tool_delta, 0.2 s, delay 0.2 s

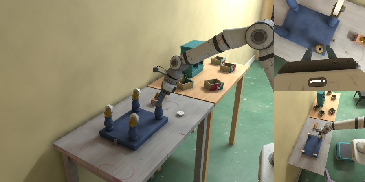R 87 575 1123, -44 90 6, 14 0 99, 47. Camera 710, -2 42 91, 100 4 0

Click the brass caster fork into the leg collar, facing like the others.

R519558474511502481500
